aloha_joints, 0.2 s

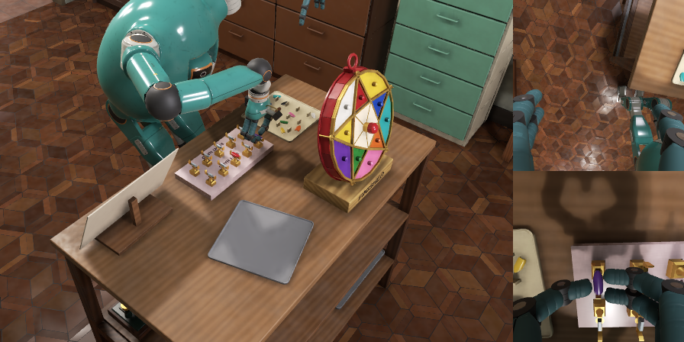R joints 115 70 -79 118 -83 84 -9, 455 -158 56, 1 0 -100, -12 -99 0, 12, tips 0 -15 130, 12 13 130, -12 13 131. L joints 114 115 -60 122 -62 103 -51, 362 379 211, 1 0 -100, 0 -100 0, 126, tips 0 75 145, 12 -74 147, -12 -74 147. Torso joints 363. Base. Camera 1063 -1255 1090, -35 64 -68, 87 50 2
[1.994, 2.000, -1.043, 2.123, -1.084, 1.797, -0.883, 1.00, 0.000, 0.075, 0.145, 0.012, -0.074, 0.147, -0.012, -0.074, 0.147, 2.010, 1.224, -1.375, 2.063, -1.445, 1.471, -0.162, 0.09, 0.000, -0.015, 0.130, 0.012, 0.013, 0.130, -0.012, 0.013, 0.131, 0.363, 0.000, 0.000, 0.000]

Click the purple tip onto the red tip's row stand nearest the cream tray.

[1.994, 2.000, -1.043, 2.123, -1.084, 1.797, -0.883, 1.00, 0.000, 0.075, 0.145, 0.012, -0.074, 0.147, -0.012, -0.074, 0.147, 2.010, 1.224, -1.375, 2.063, -1.446, 1.471, -0.162, 0.12, 0.000, -0.016, 0.130, 0.012, 0.015, 0.130, -0.012, 0.015, 0.131, 0.363, 0.000, 0.000, 0.000]
